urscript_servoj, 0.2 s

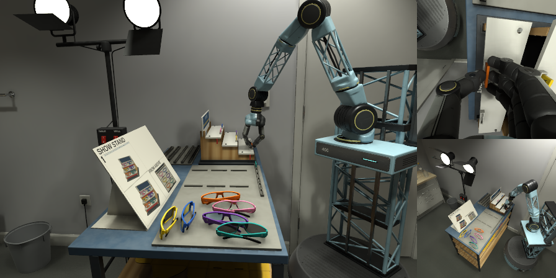R joints 24 21 -42 130 33 33 -58, 311 -430 97, 9 -6 -99, 83 -55 11, 1, tips 0 -12 176, 30 10 178, 0 12 178, -30 11 178. Torso joints 443. Base. Camera 1227 709 452, -47 -85 -22, -87 49 -3
servoj([0.4238, 0.3587, -0.7382, 2.2741, 0.5691, 0.5724, -1.0082])
rq_move(253)
set_thumb([0.000, -0.012, 0.176])
set_index([0.030, 0.010, 0.178])
set_middle([0.000, 0.012, 0.178])
set_ring([-0.030, 0.011, 0.178])
set_torso([0.443])
set_base([0.000, 0.000, 0.0000])

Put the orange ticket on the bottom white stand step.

servoj([0.4260, 0.3605, -0.7362, 2.2742, 0.5718, 0.5712, -1.0107])
rq_move(250)
set_thumb([0.000, -0.014, 0.177])
set_index([0.030, 0.011, 0.178])
set_middle([0.000, 0.013, 0.178])
set_base([0.000, 0.000, -0.0001])
